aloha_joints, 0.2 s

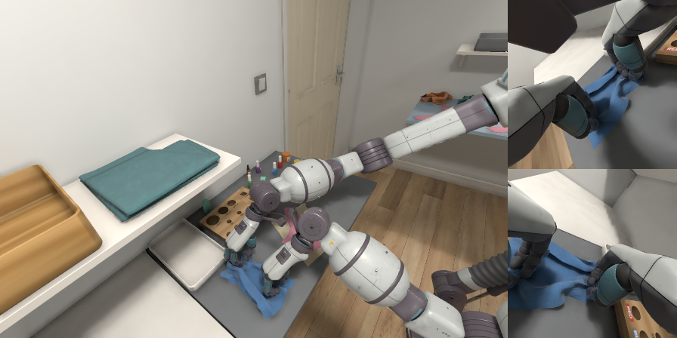R joints 75 7 -56 60 48 -53 -7, 863 141 19, 2 2 -100, 68 73 3, 3, tips 22 49 151, 29 73 153, 6 72 154. L joints 42 11 -21 100 -17 -98 60, 725 199 19, 0 0 -100, -69 -72 0, 6, tips 22 -47 152, 30 -71 154, 6 -76 154. Torso joints 483. Base. Camera 624 604 755, 27 -78 -57, -96 -27 -9
[0.727, 0.191, -0.359, 1.748, -0.296, -1.712, 1.056, 0.05, 0.022, -0.047, 0.152, 0.030, -0.071, 0.154, 0.006, -0.076, 0.154, 1.302, 0.113, -0.982, 1.051, 0.845, -0.928, -0.120, 0.03, 0.022, 0.049, 0.151, 0.029, 0.073, 0.153, 0.006, 0.072, 0.154, 0.483, 0.000, 0.000, 0.000]

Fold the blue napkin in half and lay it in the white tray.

[0.727, 0.190, -0.360, 1.742, -0.295, -1.710, 1.056, 0.14, 0.021, -0.039, 0.154, 0.030, -0.076, 0.154, 0.006, -0.076, 0.154, 1.302, 0.114, -0.983, 1.049, 0.845, -0.928, -0.122, 0.14, 0.021, 0.039, 0.153, 0.029, 0.076, 0.155, 0.006, 0.076, 0.154, 0.483, 0.000, 0.000, 0.000]
